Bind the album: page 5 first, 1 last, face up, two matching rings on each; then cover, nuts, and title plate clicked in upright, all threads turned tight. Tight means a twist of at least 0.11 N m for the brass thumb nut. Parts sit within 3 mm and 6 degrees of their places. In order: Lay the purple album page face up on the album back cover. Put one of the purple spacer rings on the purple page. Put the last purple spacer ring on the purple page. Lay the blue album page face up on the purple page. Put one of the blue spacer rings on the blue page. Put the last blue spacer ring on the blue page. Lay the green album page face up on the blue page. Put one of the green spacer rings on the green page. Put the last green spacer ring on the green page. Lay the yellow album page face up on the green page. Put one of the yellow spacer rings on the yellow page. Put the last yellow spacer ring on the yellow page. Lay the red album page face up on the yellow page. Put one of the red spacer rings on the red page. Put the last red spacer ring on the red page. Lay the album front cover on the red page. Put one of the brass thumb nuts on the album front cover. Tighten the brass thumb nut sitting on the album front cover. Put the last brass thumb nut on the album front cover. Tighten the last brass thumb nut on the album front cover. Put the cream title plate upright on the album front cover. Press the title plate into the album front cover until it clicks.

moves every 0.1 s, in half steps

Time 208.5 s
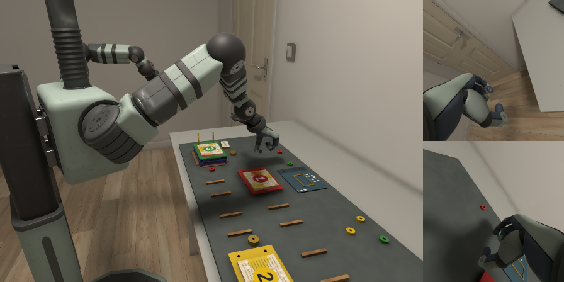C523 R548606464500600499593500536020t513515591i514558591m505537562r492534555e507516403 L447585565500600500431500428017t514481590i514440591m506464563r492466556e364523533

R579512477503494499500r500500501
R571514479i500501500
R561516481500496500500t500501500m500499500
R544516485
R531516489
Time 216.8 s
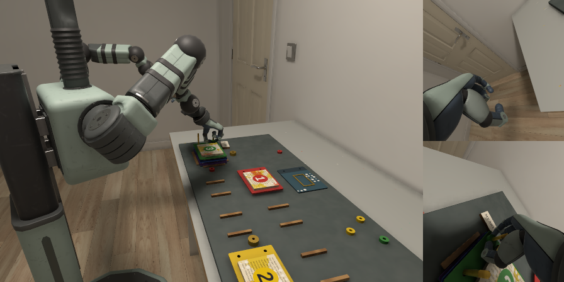C523 R500609495500600500592500539008t515525590i515552592m505537553r492536547e484517435 L446585565500600500431500428017t514481590i514440591m506464563r492466556e365523533

Rt500499500i500501500
R499500497t500498500i500501500
Rt500496500i500503499
Rt499495500i499506499m500499502r500499503
Rt499497500i499505500m500500505r500498505
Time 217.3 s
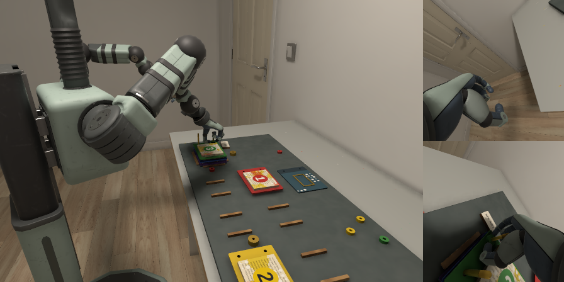C523 R500609495500600500592500539014t515520590i515556591m505537553r492535547e484517435 L446585565500600500431500428017t514481590i514440591m506464563r492466556e365523533

Rt499499500m500498507r500498506
R499492497m500500508r500499505
R500478496m500501508r500500504
R508464481m500501506
R516456458m500501502
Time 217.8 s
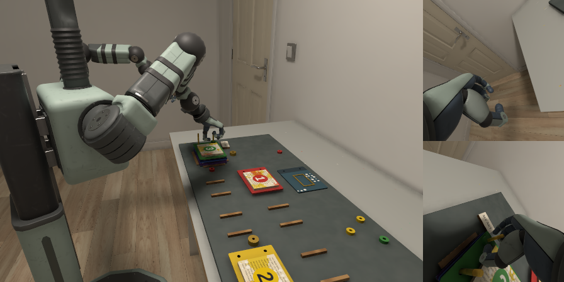C523 R500605494500600500592500539016t514519590i514559591m505537565r492534555e484514433 L446585565500600500431500428017t514481590i514440591m506464563r492466556e365523533

R531462435t500499500i500502500m500500498
R549474418500502500500
R562488411500506500500
R568500409500510500500
R568506409500512500500e547500430
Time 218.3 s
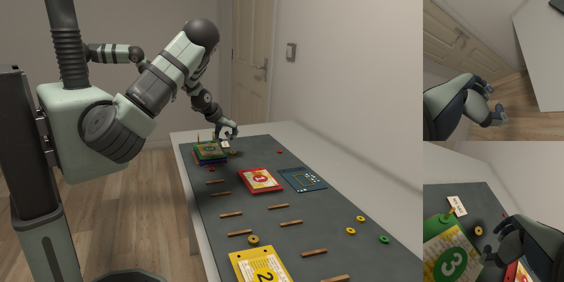C523 R513600474500600500593500536018t514518590i514560591m505537563r492534555e493507415 L447585565500600500431500428017t514481590i514440591m506464563r492466556e365523533

R566506408500512500500e545504429
R566506408500512500500e540506426
R567506407500512500500e535508423
R568506407500512500500e530510420
R568506409500512500500e525512420
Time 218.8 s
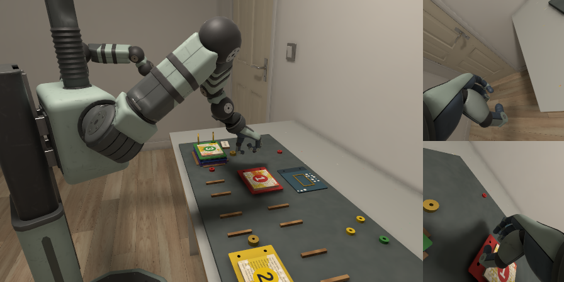C523 R531602451500600500597500525018t514518590i514560591m505537563r492534555e503508395 L446585565500600500431500428017t514481590i514440591m506464563r492466556e364523533

R568506409500512500500e522518421
R568506409498512499500e517520418
R568506409501512498500
R566506408501512498500
R568504407500512500500
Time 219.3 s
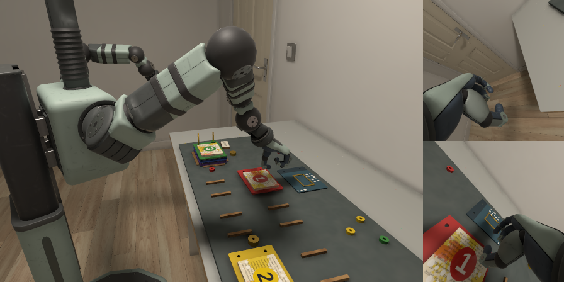C523 R548604428500600500599500515018t514518590i514560592m505537563r492534555e507513373 L447585565500600500431500428017t514481590i514440591m506464563r492466556e364523533

R568506409500512500500
R568506409500514500500
R567506411498514499500
R565506410498512499500e498532449
R566506408501512498500
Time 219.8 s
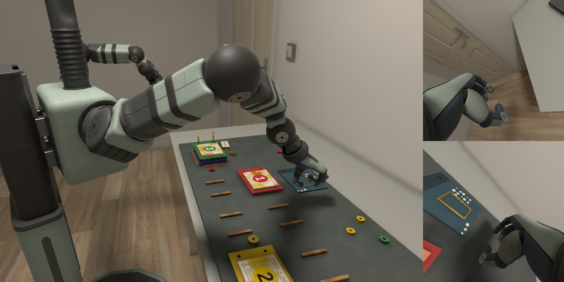C523 R566606404500600500600500504018t514518590i514560592m505537563r492534555e507520357 L447585565500600500431500428017t514481590i514440591m506464563r492466556e364523533

R567506407501512498500
R567504411501512498500
R567504411500512500500
R567506411500512500500
R563508414498512499500
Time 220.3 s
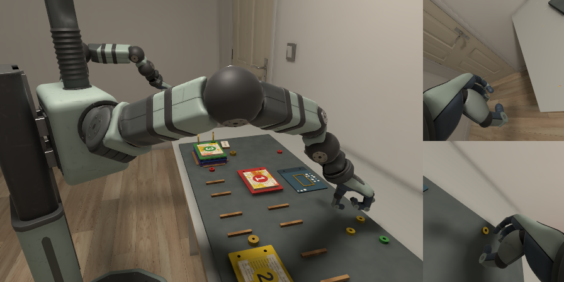C523 R584608381499600501600501493018t514518590i514560592m505537563r492534555e506527350 L447585565500600500431500428017t514481590i514440591m506464563r492466556e364523533

R560510419498508499500
R549512431499506497500
R534516450
R518514471
R507506488500500500500
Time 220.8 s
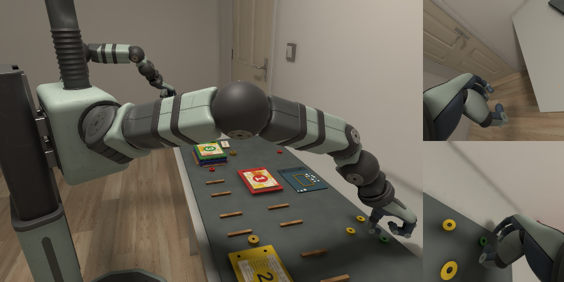C523 R595612365500600500599500488018t514518590i514560592m505537563r492534555e509532351 L447585565500600500431500428017t514481590i514440591m506464563r492466556e364523533

R501500498
hold
hold
R495510504
R493520508
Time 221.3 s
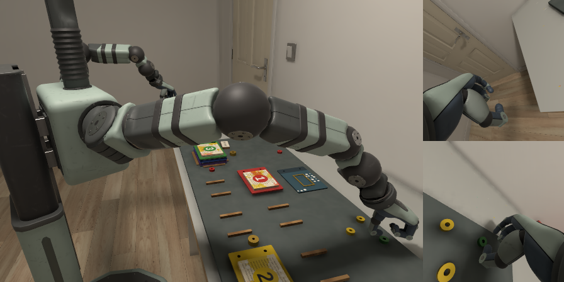C523 R595613365500600500599500488018t514518590i514560591m505537563r492534555e510533351 L447585565500600500431500428017t514481590i514440591m506464563r492466556e364523533

R493526508
R495522504t500502500i500498500
R497514501t501505500i501495500
R498506499
R497502501i500495500
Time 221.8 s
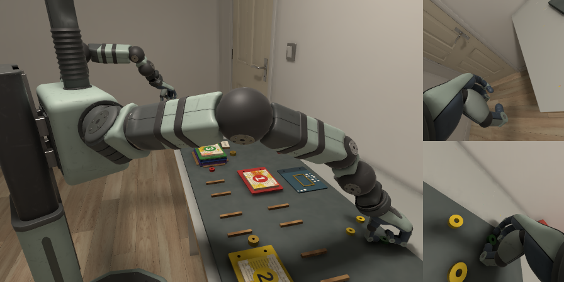C523 R595618366500600500599500488013t514522590i515557591m505537563r492534555e511535352 L447585565500600500431500428017t514481590i514440591m506464563r492466556e364523533

Rt500502500i500495500
hold
Rt500502500i501495500
Rt500503500i500495500
hold
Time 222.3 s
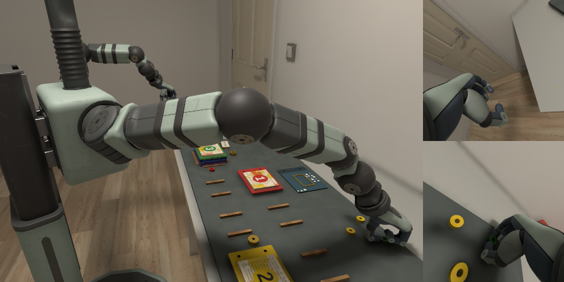C523 R595618366500600500599500488008t514525591i515552592m505537563r492534555e511535352 L447585565500600500431500428017t514481590i514440591m506464563r492466556e364523533

Rt500500499i500499499
Rt500502498i500497498m500500498r500500499
R496500500t501505497i501495497m500500497r500500497
R493488505
R486476513t501505499i501494498m500500497
